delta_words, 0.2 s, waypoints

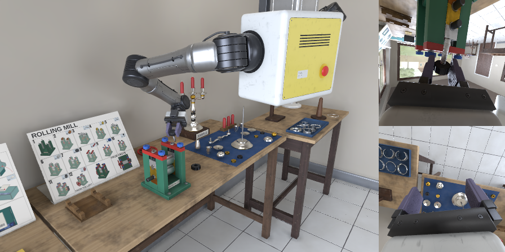R 512 305 1441, 35 93 -14, -37 0 -93, 94. L -83 409 1110, -19 55 -81, 96 -5 -26, 31. Base. Camera 625, -1 32 95, 100 2 0

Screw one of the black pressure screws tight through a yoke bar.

R right 0 L up 30 near 20 tipnear 9 ccw 1 tipleft 3 close 31 B500500500
